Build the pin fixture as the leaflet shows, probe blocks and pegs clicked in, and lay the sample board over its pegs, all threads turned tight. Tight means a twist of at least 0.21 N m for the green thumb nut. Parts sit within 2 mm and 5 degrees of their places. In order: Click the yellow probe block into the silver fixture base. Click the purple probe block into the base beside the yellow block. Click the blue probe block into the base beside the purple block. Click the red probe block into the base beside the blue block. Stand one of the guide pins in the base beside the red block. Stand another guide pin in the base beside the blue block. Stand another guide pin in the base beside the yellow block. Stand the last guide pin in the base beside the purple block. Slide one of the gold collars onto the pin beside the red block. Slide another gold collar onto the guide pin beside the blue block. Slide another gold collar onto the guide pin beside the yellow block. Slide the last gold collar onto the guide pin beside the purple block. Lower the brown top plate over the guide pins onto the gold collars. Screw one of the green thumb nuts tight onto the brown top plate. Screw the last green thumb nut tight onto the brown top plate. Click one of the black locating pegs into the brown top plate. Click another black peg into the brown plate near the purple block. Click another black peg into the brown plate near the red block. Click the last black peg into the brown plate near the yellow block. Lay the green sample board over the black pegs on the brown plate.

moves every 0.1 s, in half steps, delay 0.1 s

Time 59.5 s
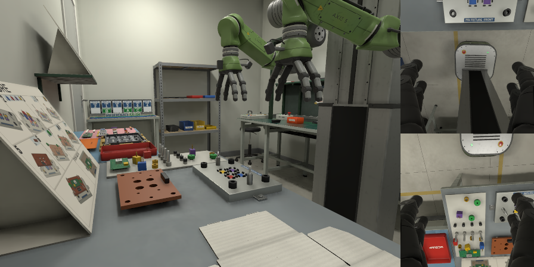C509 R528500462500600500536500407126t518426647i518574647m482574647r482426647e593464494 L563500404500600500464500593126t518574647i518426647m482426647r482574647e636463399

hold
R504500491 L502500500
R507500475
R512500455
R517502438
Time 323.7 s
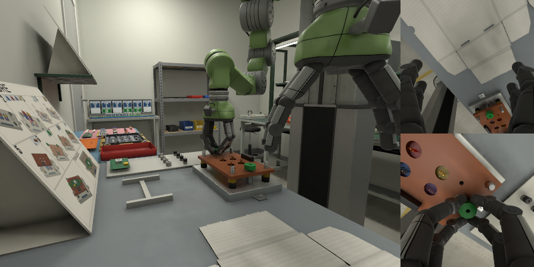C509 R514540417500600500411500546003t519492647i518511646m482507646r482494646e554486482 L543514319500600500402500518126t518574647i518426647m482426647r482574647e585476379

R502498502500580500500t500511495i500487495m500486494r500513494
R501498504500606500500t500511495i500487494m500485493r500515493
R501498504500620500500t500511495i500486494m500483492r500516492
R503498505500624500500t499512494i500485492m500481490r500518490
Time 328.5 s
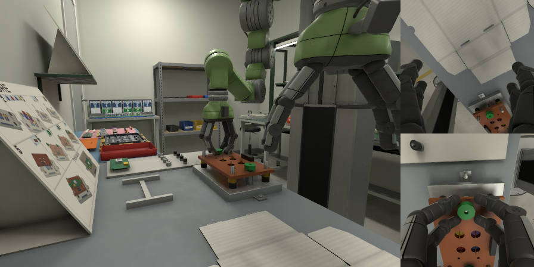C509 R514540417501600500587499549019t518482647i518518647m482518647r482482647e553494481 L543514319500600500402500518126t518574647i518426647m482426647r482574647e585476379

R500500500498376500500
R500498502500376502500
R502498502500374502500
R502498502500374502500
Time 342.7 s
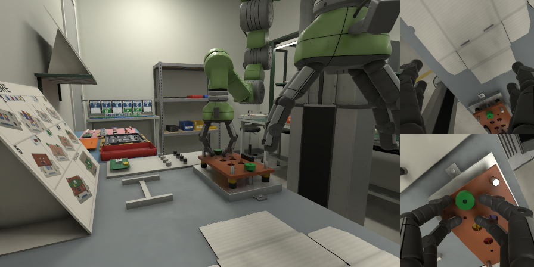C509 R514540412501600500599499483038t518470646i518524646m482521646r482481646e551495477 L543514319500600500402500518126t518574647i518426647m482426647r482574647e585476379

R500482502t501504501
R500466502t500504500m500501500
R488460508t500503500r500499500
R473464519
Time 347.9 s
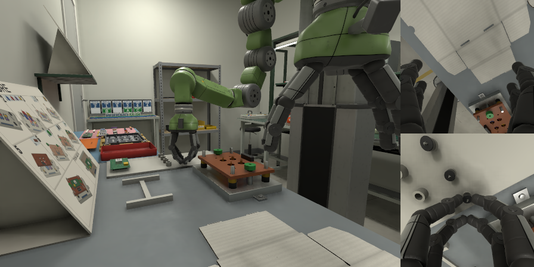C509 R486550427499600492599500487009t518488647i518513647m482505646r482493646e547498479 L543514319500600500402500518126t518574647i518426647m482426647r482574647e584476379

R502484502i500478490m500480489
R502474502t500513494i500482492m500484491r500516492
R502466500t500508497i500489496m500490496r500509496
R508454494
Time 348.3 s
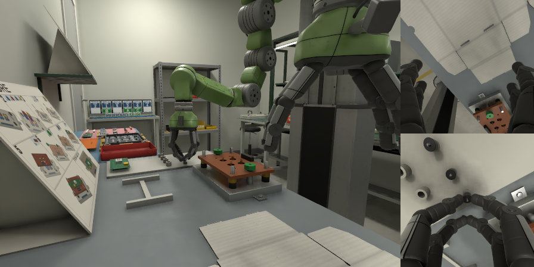C509 R487547427499600492599500487008t518488647i518512646m482505646r482494646e547498479 L543514319500600500402500518126t518574647i518426647m482426647r482574647e584476379

R520440484
R531438470500512500500t500510496i500487495m500489495r500511495
R542452458500536500500t500512495i500484493m500486493r500513493
R553470446500554500500t500513494i500482492m500484491r500516492
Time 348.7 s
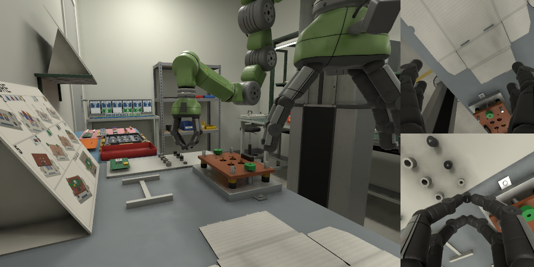C509 R490536423498600492599500484009t518488647i518513647m482505646r482494646e546496477 L543514319500600500402500518126t518574647i518426647m482426647r482574647e584476379

R564484436498560498500t500515493i500479490m500482489r500518490
R571494430498558498500t500516492i500477489m500480488r500520489
R574496428500558500500t500517491i500475487m500478487r500522487
R575496431500558500500t500517492
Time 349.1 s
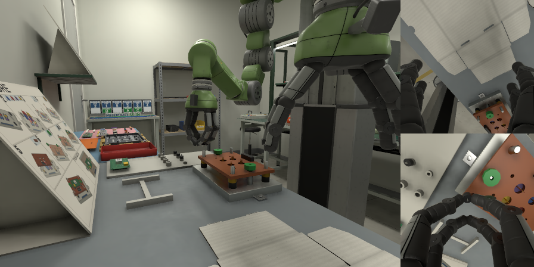C509 R502532410495600493585500447008t518489646i518513647m482504645r482494646e547496473 L543514319500600500402500518126t518574647i518426647m482426647r482574647e584476379

R577496431498558500500r500522488
R572498436498560498500
R563498447498564498500
R555504455498556500500
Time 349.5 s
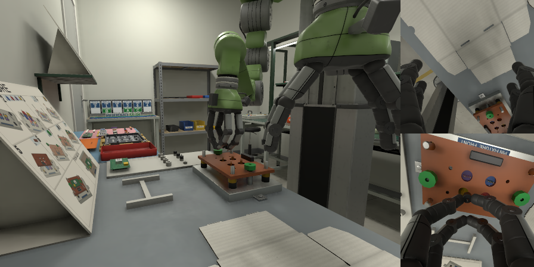C509 R517532396493600496556501417007t518489646i518512646m482504645r482494645e549496466 L543514319500600500402500518126t518574647i518426647m482426647r482574647e584476379

R550512458498534500500
R538520468498516500500
R522526482
R510522494
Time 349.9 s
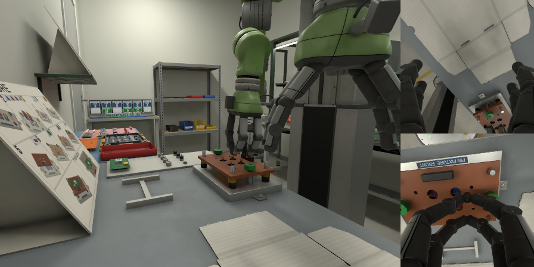C509 R527534387492600498531501405007t518489646i518512646m482504645r482494645e550496459 L543514319500600500402500518126t518574647i518426647m482426647r482574647e584476379

R504512501
Rt500512495i500482492m500485492r500515492
Rt500507497i500488495m500491496r500509496
hold
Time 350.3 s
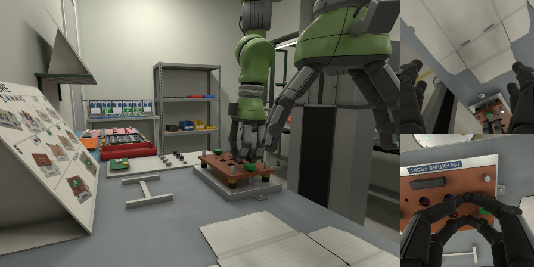C509 R528538386492600498530500405008t518489646i518512646m482504645r482494645e551497459 L543514319500600500402500518126t518574647i518426647m482426647r482574647e584476379

Rt500508497
hold
hold
R499498504
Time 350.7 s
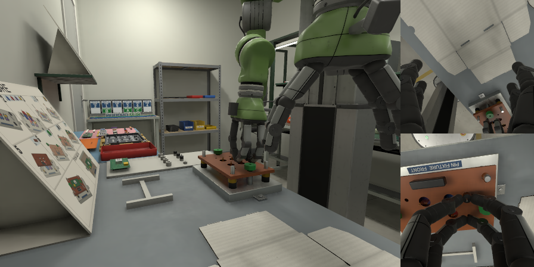C509 R528537386492600498531500405009t518488647i518512646m482505646r482493646e551497459 L543514319500600500402500518126t518574647i518426647m482426647r482574647e584476379

R497500503
R497506503
R500512502
R502510502
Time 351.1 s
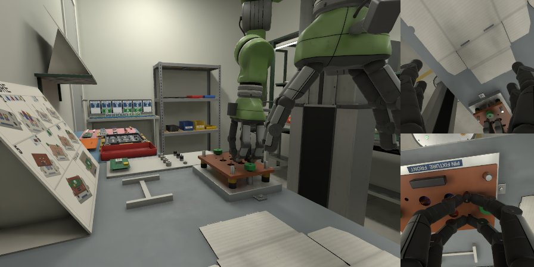C509 R528538386492600497531500405009t518488647i518512646m482505646r482493646e551497460 L543514319500600500402500518126t518574647i518426647m482426647r482574647e584476379

hold
Rt500511495i500486494m500488494r500512494
Rt500513494i500484493m500485492r500515493
Rt500516492i500479490m500480489r500520489
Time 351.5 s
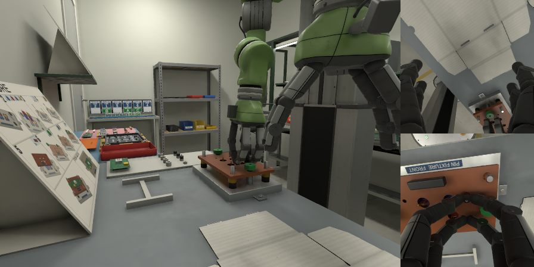C509 R528539386492600497531500405008t518488647i518512646m482505646r482493646e551497460 L543514319500600500402500518126t518574647i518426647m482426647r482574647e584476379

R502504502t500523488i500469483m500471482r500529482
R502506502t500525486i500465479m500468478r500532478
R503516503
R503524503m500468478r500532478
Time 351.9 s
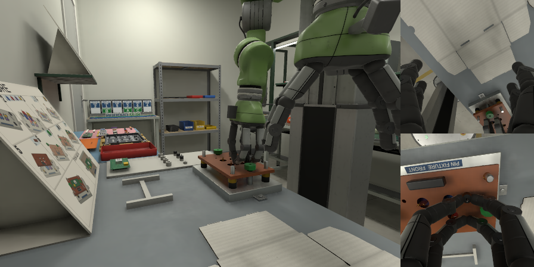C509 R528539386492600497531500405007t518489646i518512646m482504645r482494645e551497460 L543514319500600500402500518126t518574647i518426647m482426647r482574647e584476379

R503522503
hold
hold
hold
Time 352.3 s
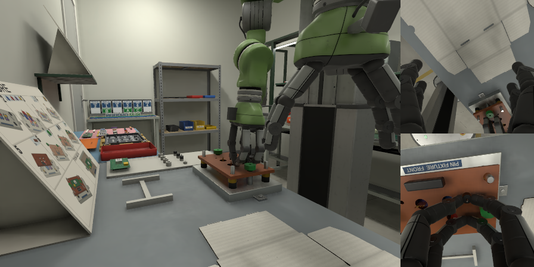C509 R528540386492600497531500405006t518489645i518511646m482504645r482494645e551497460 L543514319500600500402500518126t518574647i518426647m482426647r482574647e584476379

R503512505
R503504505
R503500505
R502496502
